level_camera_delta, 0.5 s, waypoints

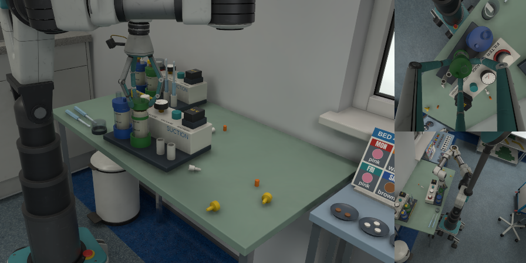R -162 433 1085, -3 100 -4, 58 5 82, 51, tips 0 -30 198, 28 17 199, -28 17 199. Base. Camera 1394, 1 44 90, 100 -3 0

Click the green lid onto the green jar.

R505512504488499510485t500530491i459475483m540476483 B501500500
